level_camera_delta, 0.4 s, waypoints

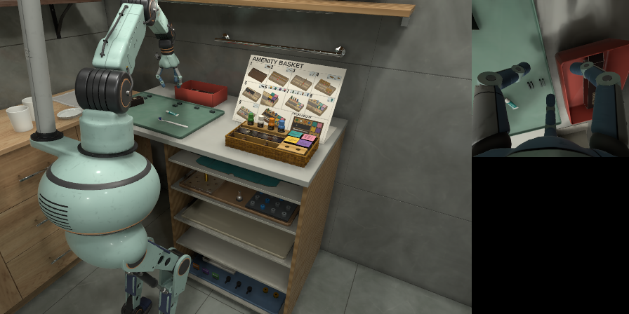R -303 463 1541, 6 99 12, 94 -9 31, 72, tips 0 -44 147, 38 22 147, -37 22 147. Base. Camera 1390, 1 50 87, 100 -2 0

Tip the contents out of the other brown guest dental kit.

R399507449494563509501t500500500i499501499m500501499 B500500500
